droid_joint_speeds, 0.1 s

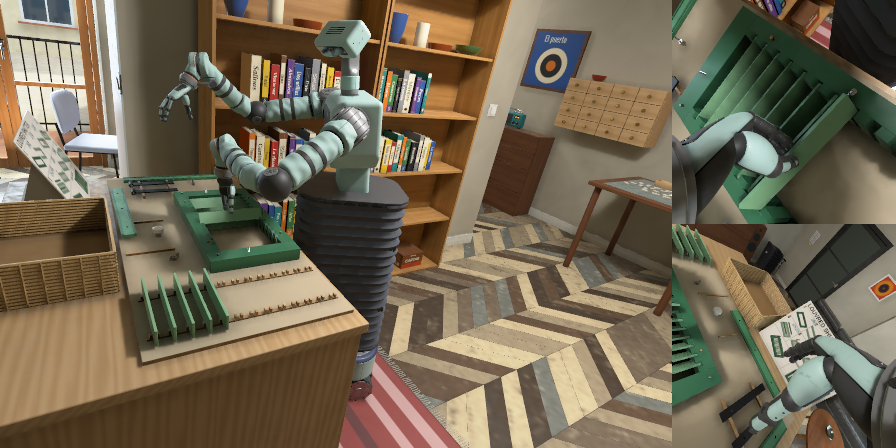R joints 77 17 -16 71 84 -113 32, 613 -25 300, 0 0 -100, 70 72 0, 81, tips 13 -10 103, 18 89 104, 3 90 105. L joints 50 50 -49 110 106 -120 34, 400 208 68, -24 56 -79, -29 74 61, 1, tips 13 -32 104, 20 -46 105, 5 -45 105. Torso joints 255. Base. Camera 261 1429 600, -15 -90 -40, -99 11 13

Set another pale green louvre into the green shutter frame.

[0.00, 0.00, -0.01, 0.01, 0.00, -0.01, 0.02, 0.00, 0.000, 0.000, 0.000, 0.000, 0.000, 0.000, 0.000, 0.000, 0.000, -0.56, 0.17, 0.60, 0.27, -0.34, 0.55, -0.61, 1.00, 0.000, 0.000, 0.000, 0.000, 0.000, 0.000, 0.000, 0.000, 0.000, 0.000, 0.000, 0.000, 0.00]
